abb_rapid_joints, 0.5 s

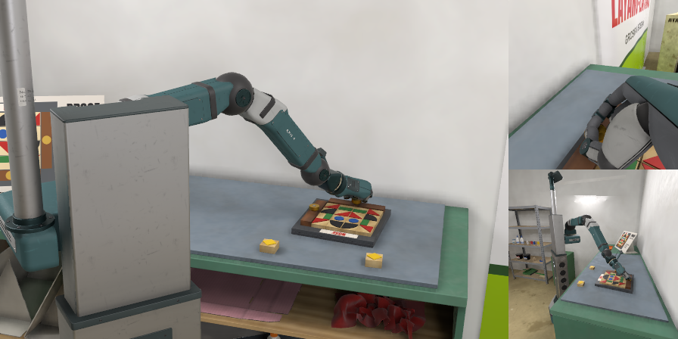R joints 84 74 64 -15 61, 183 -786 56, 58 -45 -68, -61 -79 0, 0, tips 17 40 106, 19 50 107, 6 46 62. Torso joints 710. Base. Camera -1351 439 821, 82 -47 -33, -50 -87 2
MoveAbsJ [83.7,74.5,63.7,-15.0,60.6], vmax, fine, tool0;
g_MoveTo 0.0;
Set_thumb [17.4,40.1,106.4];
Set_index [19.4,49.6,107.5];
Set_middle [6.4,45.6,61.6];
Set_torso [709.6];
Set_base [0.0,0.0,0.0];

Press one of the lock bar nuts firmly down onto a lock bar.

MoveAbsJ [83.8,76.6,65.4,-25.6,68.8], vmax, fine, tool0;
Set_thumb [17.5,34.6,106.4];
Set_index [19.4,57.3,107.9];
Set_middle [6.5,44.9,65.4];
Set_base [0.1,0.0,0.0];
